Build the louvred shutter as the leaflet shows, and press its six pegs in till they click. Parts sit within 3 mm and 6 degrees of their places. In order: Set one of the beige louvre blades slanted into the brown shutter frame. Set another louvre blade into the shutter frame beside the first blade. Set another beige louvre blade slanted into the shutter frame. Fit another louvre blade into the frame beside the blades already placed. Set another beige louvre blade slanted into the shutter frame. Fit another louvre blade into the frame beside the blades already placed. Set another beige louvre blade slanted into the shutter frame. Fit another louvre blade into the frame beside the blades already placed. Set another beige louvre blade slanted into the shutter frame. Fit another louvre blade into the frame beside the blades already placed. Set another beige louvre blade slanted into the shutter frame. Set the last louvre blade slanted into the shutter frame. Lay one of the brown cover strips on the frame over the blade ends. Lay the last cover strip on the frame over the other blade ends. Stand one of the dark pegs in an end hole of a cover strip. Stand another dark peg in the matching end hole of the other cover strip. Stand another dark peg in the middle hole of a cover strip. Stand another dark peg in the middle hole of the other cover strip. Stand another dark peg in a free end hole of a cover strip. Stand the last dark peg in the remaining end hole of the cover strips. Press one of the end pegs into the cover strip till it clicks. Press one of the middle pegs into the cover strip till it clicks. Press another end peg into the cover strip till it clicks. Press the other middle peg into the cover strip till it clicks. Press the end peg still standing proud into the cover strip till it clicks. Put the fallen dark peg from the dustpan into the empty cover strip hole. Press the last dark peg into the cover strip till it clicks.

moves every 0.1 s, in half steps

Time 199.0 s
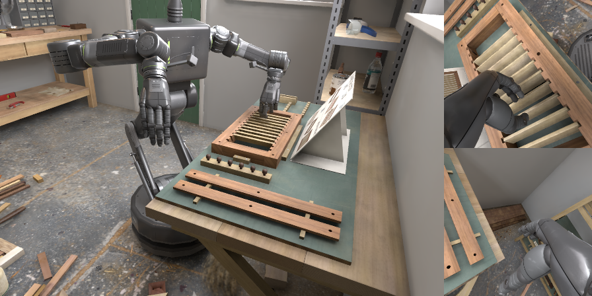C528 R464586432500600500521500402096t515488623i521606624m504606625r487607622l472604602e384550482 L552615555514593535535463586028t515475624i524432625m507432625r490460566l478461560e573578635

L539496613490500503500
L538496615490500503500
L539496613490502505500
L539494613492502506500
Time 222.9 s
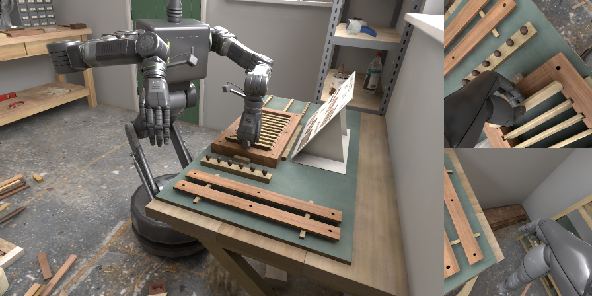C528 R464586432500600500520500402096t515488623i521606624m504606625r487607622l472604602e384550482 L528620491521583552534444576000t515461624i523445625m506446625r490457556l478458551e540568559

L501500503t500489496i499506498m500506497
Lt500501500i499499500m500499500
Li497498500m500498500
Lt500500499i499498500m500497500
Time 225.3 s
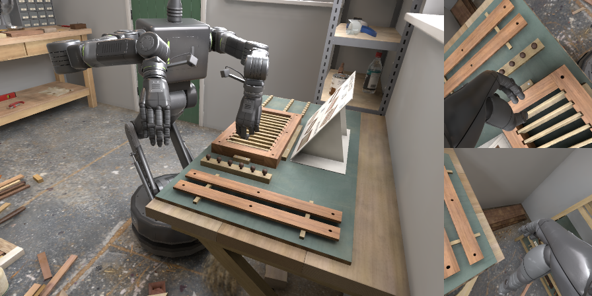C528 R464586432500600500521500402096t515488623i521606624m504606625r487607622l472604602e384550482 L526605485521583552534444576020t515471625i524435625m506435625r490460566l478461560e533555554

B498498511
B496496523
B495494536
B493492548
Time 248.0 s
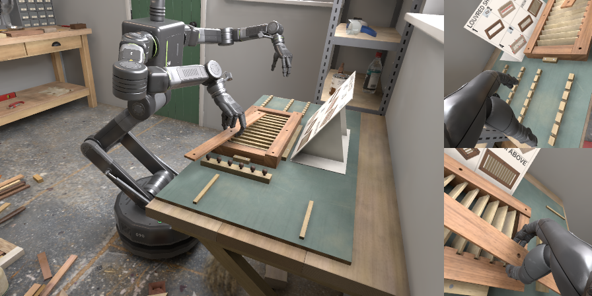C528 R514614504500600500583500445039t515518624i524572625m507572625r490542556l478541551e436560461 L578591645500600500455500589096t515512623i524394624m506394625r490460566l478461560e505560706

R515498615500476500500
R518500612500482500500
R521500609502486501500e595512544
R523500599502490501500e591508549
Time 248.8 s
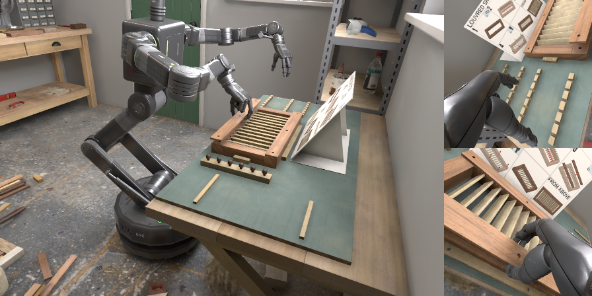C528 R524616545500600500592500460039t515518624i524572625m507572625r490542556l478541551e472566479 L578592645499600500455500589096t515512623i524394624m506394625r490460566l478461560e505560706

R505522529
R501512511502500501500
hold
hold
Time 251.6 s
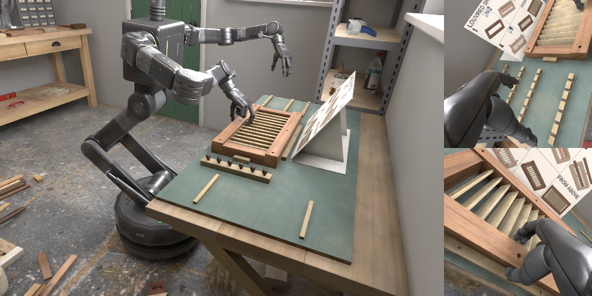C528 R525623547499600498592500460055t515513624i524583625m506583625r490541564l478540557e475570483 L578591645500600500455500589096t515512623i524394624m506394625r490460566l478461560e505560706

R499480497i499501501m501500501r500500502
R498470499m500498500l500500502
R497468501i500497500m500497500r500500501
R498474499
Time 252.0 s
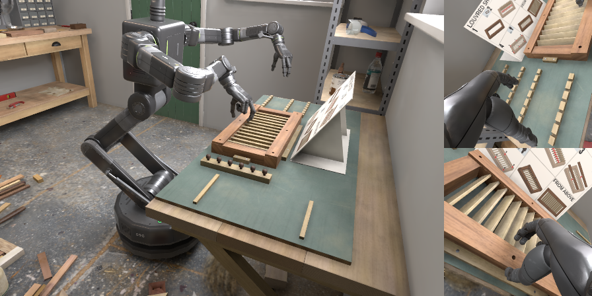C528 R525617547499600498592500460054t515513624i523582626m507582626r490541566l478540559e475567483 L578591645500600500455500589096t515512623i524394624m506394625r490460566l478461560e505560706

Rl501499501
hold
R498498499i500499500
hold
R497494497t500502500i500497500m499497500
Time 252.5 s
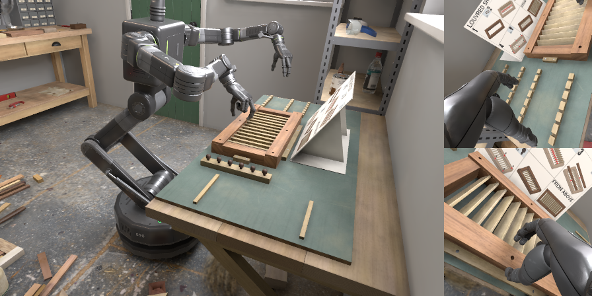C528 R525617547499600498592500460052t515513624i523580625m507581626r490541566l479539560e476567483 L578591645499600500455500589096t515512623i524394624m506394625r490460566l478461560e505560706

R494478487499504502500t500508500i500492500m499491500
R486464472497510501500t500501500i500499500m500498500
R475470443497520503500t501506499i500497500m500497499r500500499l500500499
R464488415497528503500t500501500i500498500m500497500r500499500l500501500
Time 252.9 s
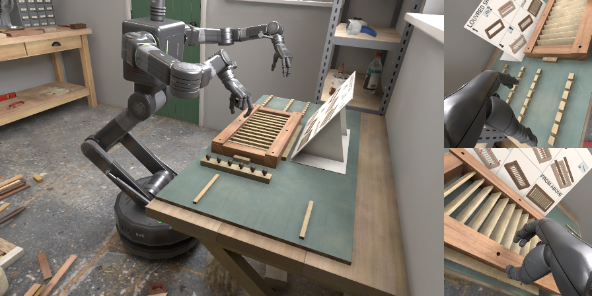C528 R522612539497600496587501451042t515519624i523576625m506576625r490541565l479539559e473564480 L578592645499600500455500589096t515512623i524394624m506394625r490460566l478461560e505560706

R460498401497532503500t500504500i500495500m500495500
R458500401496532505500t500503500i500495500m500495500r500500501
R460498401496532505500t500504500i500496500
R460498401496532505500i500499500l500499500
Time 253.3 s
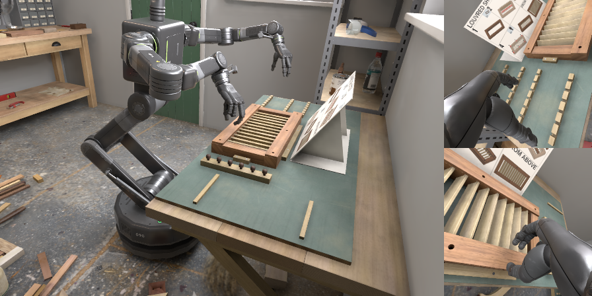C528 R513611518493600495574502432033t515522624i523570625m506570625r490540566l479540560e460562470 L578591645500600500455500589096t515512623i524394624m506394625r490460566l478461560e505560706

R458500401494532504500t500509499i500496499m500495499r500500498l500500498
R458500401494532504500t500501500i500499500m500499500r499500500l500499500
R460500401494534504500t500506499i500496499m500497499r500500499l500500499
R460498401496534505500t500497501i500501501m500502501r500500501l500500501
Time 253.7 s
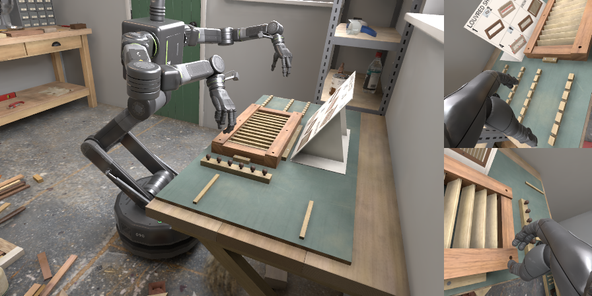C528 R505612498488599494556502417025t515527624i523567625m506567625r490540565l478539559e445561463 L578591645500600500455500589096t515512623i524394624m506394625r490460566l478461560e505560706

R459498399496532505500
R460500401496532505500
R461506406494532504500t500499500m500501500
R463512411494530504500
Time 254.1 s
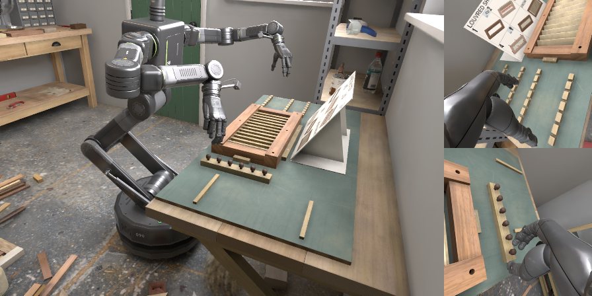C528 R497613477484599495535501406030t515524625i523569626m506569626r490540566l478539560e431559460 L578591645500600500455500589096t515512623i524394624m506394625r490460566l478461560e505560706

R474524440497520503500
R486534472
R496526492498502499500
hold
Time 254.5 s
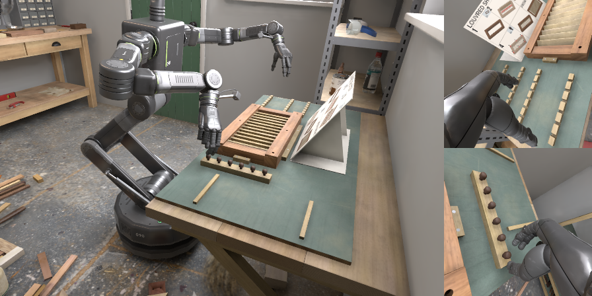C528 R494618471483598495529500404030t515525625i523569626m506570625r490540566l478539560e427560459 L578591645500600500455500589096t515512623i524394624m506394625r490460566l478461560e505560706

hold
hold
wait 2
R499498502
R499498504
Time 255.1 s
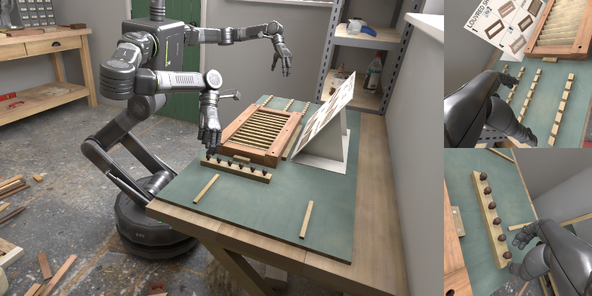C528 R494618472483598494529500404030t515525625i523569626m506570625r490540566l478539560e427560459 L578591645500600500455500589096t515512623i524394624m506394625r490460566l478461560e505560706

hold
hold
hold
R498510499t500506500i500493500m500495500
R498524499
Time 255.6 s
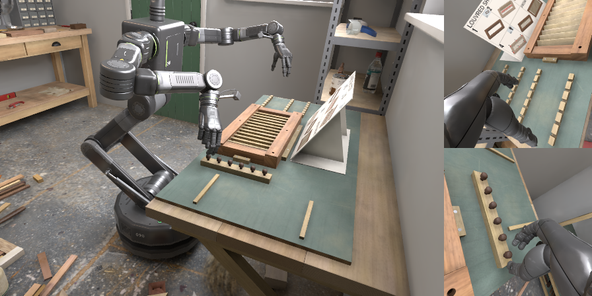C528 R494619472483598494529500404028t515526625i523568626m506569625r490540566l478539560e427560459 L578591645500600500455500589096t515512623i524394624m506394625r490460566l478461560e505560706

R498530499i500493499m500495500
R498526499t500505500i500493500m500495500
R498514499t500504500i500494500m500495500
R498504499t500505500i500494500m500494500
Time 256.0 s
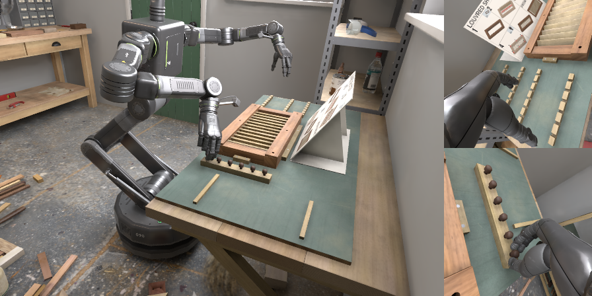C528 R494624471483598494529500404012t515533625i523559626m506562626r490540566l478539560e428562459 L578591645500600500455500589096t515512623i524394624m506394625r490460566l478461560e505560706

Rt500505500i500493500m500494500
Rt500500499m500499500
Rt500505498i500497498m500498498r500500499l501500499
Rt501510497i499496497m500496497r500500497l501500497
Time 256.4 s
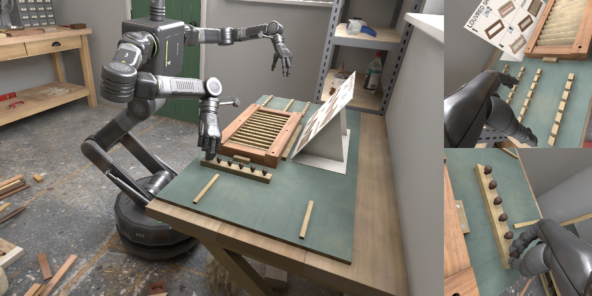C528 R494624471483598494529500404009t515533625i524554627m506559626r490540566l478539560e428562459 L578591645500600500455500589096t515512623i524394624m506394625r490460566l478461560e505560706

Rt501509498i499498498
Rt501507498i499499499m500497499r500500497l500500497
Rr500500497l500500498
R500492500i499498499r500500497l500500498
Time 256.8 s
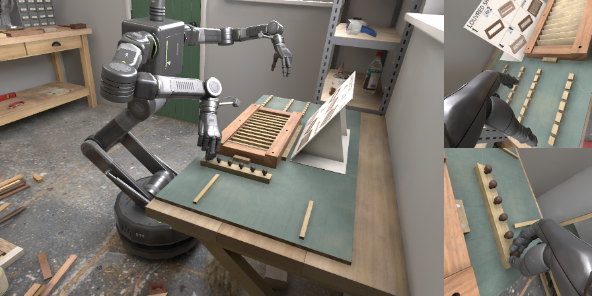C528 R494625471483598494529500404008t516535624i524555625m506560626r490540562l479539556e428562459 L578591645500600500455500589096t515512623i524394624m506394625r490460566l478461560e505560706

R500470500m500496498l500501498
R501444503
R510422514500496500500r500501498l500501498
R522416529500490500500
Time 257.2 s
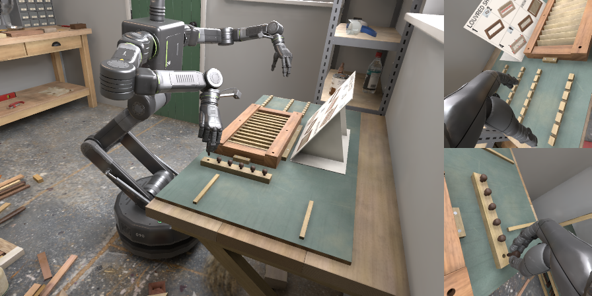C528 R495617472483598494529500404008t516535624i524555625m507560625r490540560l478540554e428559459 L578591645500600500455500589096t515512623i524394624m506394625r490460566l478461560e505560706

R546442552501482498500t500506498e552486508
R567474574501474498500i499497499r500501499e578494514
R578494586501468498500t500507498m500495498l500501499
R578498586501468498500r499501499
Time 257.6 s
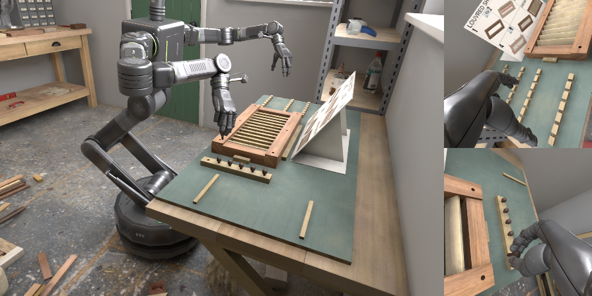C528 R508607486485599492546500411008t516535624i523555625m507560625r490541558l478541553e442558462 L578591645500600500455500589096t515512623i524394624m506394625r490460566l478461560e505560706

R578498586501468498500r499501499
R576498586499470497500m499495498
R576498586499470496500r500501499
R576496586501468496500t500508498i500496499l500500499
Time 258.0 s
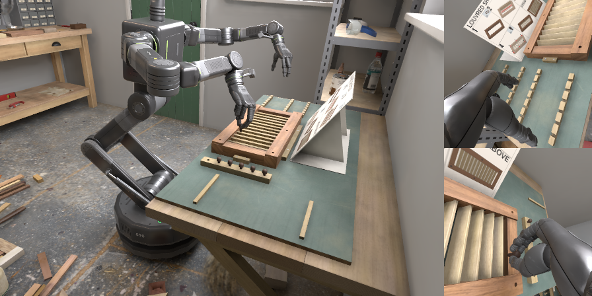C528 R524607504488599488564499423007t516535624i523555625m506559625r490542557l478542552e460559470 L578591645500600500455500589096t515512623i524394624m506394625r490460566l478461560e505560706

R576496586501468496500r500501499
R576498586501468496500
R577498584501468496500
R577498584501468496500
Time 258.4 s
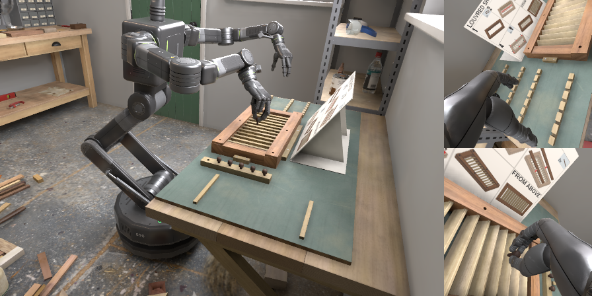C528 R541607521493599487580498440006t516535624i524554625m506560625r490543556l478542551e474560481 L578591645500600500455500589096t515512623i524394624m506394625r490460566l478461560e505560706

R577498584499468496500
R577498584499470496500
R577496584501470496500
R577496584501468496500
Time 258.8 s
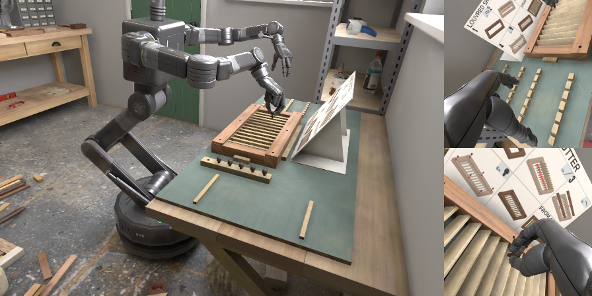C528 R558607539497599486591497459006t516535624i524554625m506560625r490543556l478542551e486559494 L578591645500600500455500589096t515512623i524394624m506394625r490460566l478461560e505560706

R576496581501468496500
R576498581501468496500
R577498582501468496500
R576498581499470496500
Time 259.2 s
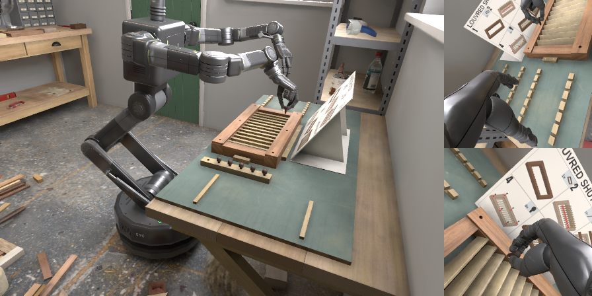C528 R575607557502599486598496481006t516535624i524554625m506560625r490543556l478542551e495558510 L578591645500600500455500589096t515512623i524394624m506394625r490460566l478461560e505560706

R576496581499470496500
R573498576501470496500
R554510557501478496500
R531520532501486496500
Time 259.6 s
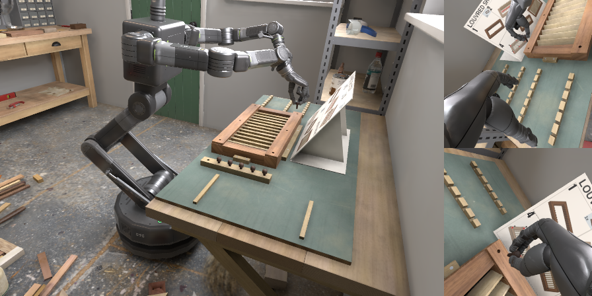C528 R589608573506599486600494501006t516535624i524554625m506560625r490543556l478542551e500559529 L578592645499600500455500589096t515512623i524394624m506394625r490460566l478461560e505560706

R513516511
hold
R497500497
hold
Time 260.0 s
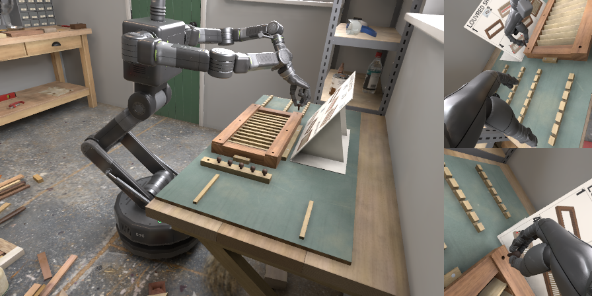C528 R591610574507599487600493504006t516535624i524554625m506560625r490543556l478542551e500560531 L578591645500600500455500589096t515512623i524394624m506394625r490460566l478461560e505560706

hold
hold
hold
R498496495
hold
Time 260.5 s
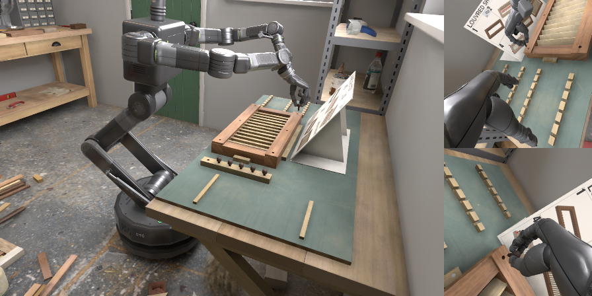C528 R591610574507599487600493504006t516535624i524554625m506560625r490543556l478542551e500560531 L578591645499600500455500589096t515512623i524394624m506394625r490460566l478461560e505560706

hold
hold
R497502501499500504500
R497506501495500507500
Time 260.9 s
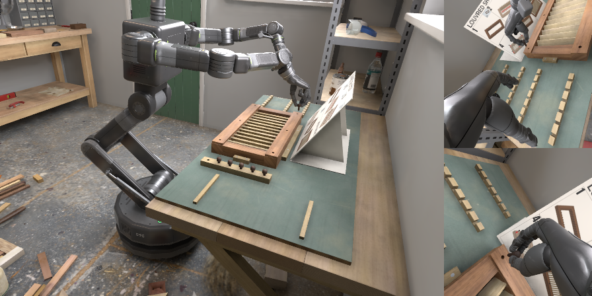C528 R591611574506599486600494504006t516535624i524554625m506560625r490543556l478542551e500560532 L578591645500600500455500589096t515512623i524394624m506394625r490460566l478461560e505560706

R499510504492500510500
R501512504490500511500
R499510502492500510500
R497508501495500507500
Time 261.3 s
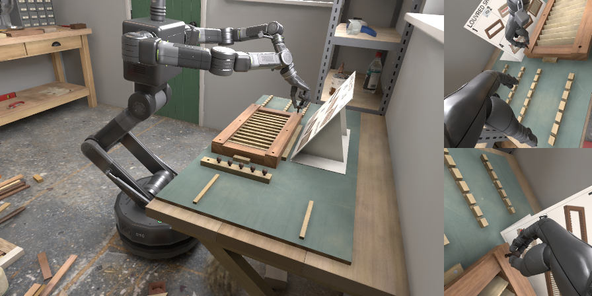C528 R592613575499598481600502504006t516535624i524554625m506560625r490543556l478542551e501560540 L578592645499600500455500589096t515512623i524394624m506394625r490460566l478461560e505560706

R498510499497500503500
R496512499
R497508497
R497504497
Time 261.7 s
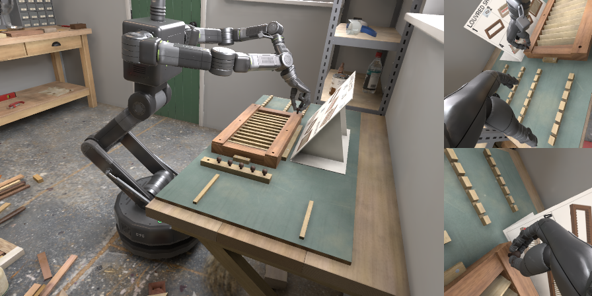C528 R592616575497598479600504504006t516535624i524554625m506560625r490543556l478542551e500561543 L578591645500600500455500589096t515512623i524394624m506394625r490460566l478461560e505560706

Rt498507498i499499500
hold
hold
Rt500504499m500497499
